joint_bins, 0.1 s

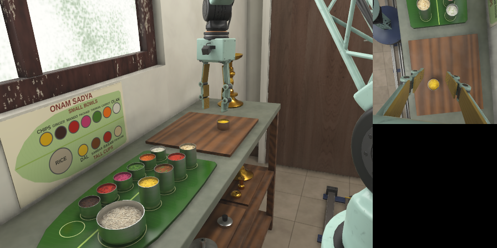R joints 48 36 99 5 48 -128, 559 -558 133, 1 8 -100, 97 -24 -1, 74. Torso joints 27. Base. Camera 147 457 456, 44 -83 -34, -89 -45 -5

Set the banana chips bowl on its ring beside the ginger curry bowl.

129 131 126 124 126 132 107 128 128 128 128
